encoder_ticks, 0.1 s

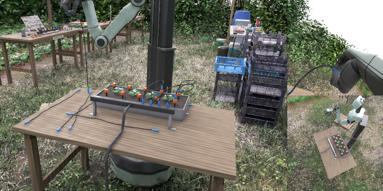R joints 32 35 132 68 -104 -6, 565 -36 1372, 40 42 -82, 70 44 57, 0, tips 23 43 127, 25 66 130, 8 54 76, -13 52 68. Torso joints 759. Base. Camera 903 1667 1507, -43 -82 -38, -89 46 3
2414,2447,3554,2820,867,1985,0,23,43,127,25,66,130,8,54,76,-13,52,68,759,0,0,2048

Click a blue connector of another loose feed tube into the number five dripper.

2414,2431,3553,2816,873,1969,0,26,65,116,30,45,114,8,54,76,-13,52,68,782,0,0,2048
